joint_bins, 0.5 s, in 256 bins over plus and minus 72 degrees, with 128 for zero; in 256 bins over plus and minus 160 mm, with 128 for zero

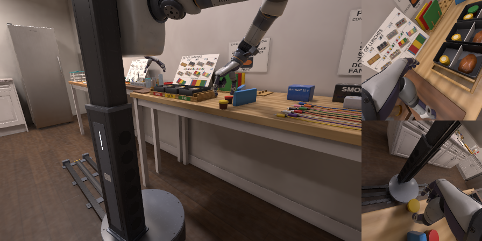R joints 57 92 -89 122 112 -71 -110, 245 -347 934, 0 0 -100, -62 78 0, 36, tips 15 12 124, 15 82 125, 6 43 74, -10 40 66, -21 39 59. L joints 61 77 -71 113 83 -47 -5, 497 300 1011, 0 0 -100, -77 64 0, 96, tips 15 24 116, 21 -118 117, 4 -118 118, -12 -119 114, -28 -115 95. Torso joints 783. Base. Camera -542 -670 1069, 77 56 -30, 58 -82 -4

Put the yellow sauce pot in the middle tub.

124 124 125 124 125 133 125 95 128 128 128 128 128 128 128 128 128 128 128 128 128 128 128 128 128 128 128 128 128 128 255 128 128 128 128 128 128 128 128 128 128 128 128 128 128 128 128 128 128 128
